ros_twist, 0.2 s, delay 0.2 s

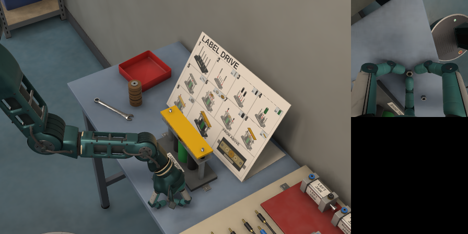R 413 -245 -2, 0 0 -100, -53 85 0, 23, tips 0 -20 136, 18 10 136, -17 10 136. Base. Camera -37 -922 1263, 39 56 -74, 82 -57 1

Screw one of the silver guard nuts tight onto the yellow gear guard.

twist: {linear: {x: 0.000, y: 0.000, z: 0.000}, angular: {x: 0.00, y: 0.00, z: 0.00}}
gripper: {position: 0.013}
thumb: {thumb_x: 0.000, thumb_y: 0.008, thumb_z: 0.000}
index: {index_x: -0.007, index_y: -0.004, index_z: 0.000}
middle: {middle_x: 0.006, middle_y: -0.003, middle_z: 0.000}
cmd_vel: {linear: {x: 0.000, y: 0.000}, angular: {z: 0.00}}
